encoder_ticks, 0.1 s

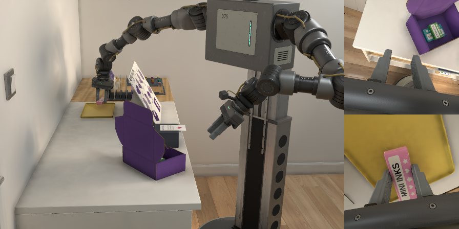R joints 54 75 -115 41 -30 29 39, 274 -837 48, 6 -9 -99, 63 -77 11, 34. L joints 46 58 -62 130 -50 -32 102, 464 210 204, 47 -47 -75, -58 -80 14, 34. Torso joints 862. Base. Camera 1521 1223 745, -62 -72 -31, -76 65 1
2661,2900,739,2517,1702,2377,2496,34,2567,2706,1344,3522,1482,1682,3205,34,862,0,0,2048

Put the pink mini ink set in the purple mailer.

2810,2911,665,2595,1631,2327,2473,29,2567,2704,1344,3519,1482,1683,3203,34,862,0,0,2048
